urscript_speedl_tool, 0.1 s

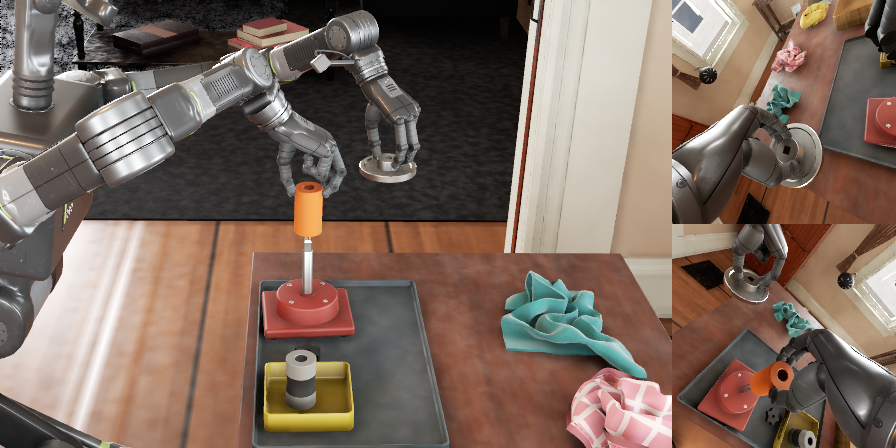R -28 692 1464, 0 100 0, 99 -1 16, 37, tips 15 19 124, 24 71 126, 6 72 126, -10 42 56, -22 42 51. L 107 705 1626, 0 100 0, -74 0 68, 32, tips 16 -23 124, 24 -70 125, 7 -71 125, -10 -43 56, -22 -41 51. Base. Camera 945, 1 46 89, 100 -2 0

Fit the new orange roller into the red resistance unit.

speedl(in_tool([-0.002, -0.002, 0.084, 0.00, 0.00, 0.00]), a=5) # right
rq_move(197) # right
set_thumb([0.000, 0.000, 0.000]) # right
set_index([0.000, 0.000, 0.000]) # right
set_middle([0.000, 0.000, 0.000]) # right
set_ring([0.000, 0.000, 0.000]) # right
set_little([0.000, 0.000, 0.000]) # right
speedl(in_tool([0.000, 0.000, 0.000, 0.00, 0.00, 0.00]), a=5) # left
rq_move(209) # left
set_thumb([0.000, 0.000, 0.000]) # left
set_index([0.000, 0.000, 0.000]) # left
set_middle([0.000, 0.000, 0.000]) # left
set_ring([0.000, 0.000, 0.000]) # left
set_little([0.000, 0.000, 0.000]) # left
set_base([0.000, 0.000, 0.00])
